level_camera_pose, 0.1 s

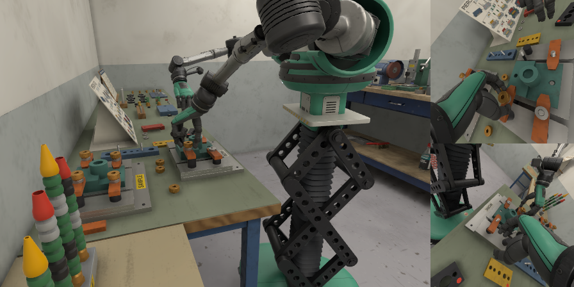R -110 250 1065, 1 100 -1, 40 -1 -92, 37, tips 15 21 124, 23 73 126, 6 73 125, -10 40 66, -22 39 60. L -91 284 808, 0 100 -1, 90 -1 -43, 33, tips 15 -23 124, 24 -71 125, 6 -71 125, -10 -41 66, -22 -39 60. Base. Camera 381, 0 33 94, 100 1 0
R472563516501600499540499408037t500500500i500500500m500500500r500500500l500500500 L477571452500600499590499457033t500500500i500500500m500500500r500500500l500500500 B500500500

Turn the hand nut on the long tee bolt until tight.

R472563516501600499540499408038l501501499 L477571452500600500600500500033
